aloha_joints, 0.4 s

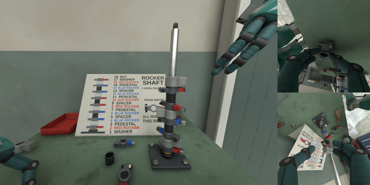R joints -22 117 56 118 134 -56 -116, 425 -204 279, 12 56 -82, -89 42 16, 43, tips 0 -30 145, 12 29 146, -12 30 146. L joints 106 95 -122 127 -56 29 16, 312 228 25, -13 -57 -81, 99 -4 -13, 27, tips 0 21 145, 12 -18 146, -12 -28 147. Torso joints 383. Base. Head 0 11. Camera 188 0 262, 98 0 -19, 0 -100 0
[1.842, 1.655, -2.123, 2.218, -0.981, 0.502, 0.273, 0.21, 0.000, 0.021, 0.145, 0.012, -0.018, 0.146, -0.012, -0.028, 0.147, -0.385, 2.044, 0.985, 2.062, 2.343, -0.970, -2.032, 0.34, 0.000, -0.030, 0.145, 0.012, 0.029, 0.146, -0.012, 0.030, 0.146, 0.383, 0.000, 0.000, 0.000, 0.000, 0.190]

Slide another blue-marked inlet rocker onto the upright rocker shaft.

[1.999, 1.742, -2.072, 2.298, -0.998, 0.655, 0.427, 0.10, 0.000, 0.008, 0.140, 0.012, -0.002, 0.140, -0.012, -0.028, 0.147, -0.389, 2.046, 0.982, 2.061, 2.344, -0.966, -2.036, 0.34, 0.000, -0.031, 0.145, 0.012, 0.029, 0.147, -0.012, 0.030, 0.146, 0.384, 0.000, 0.000, 0.000, 0.000, 0.190]
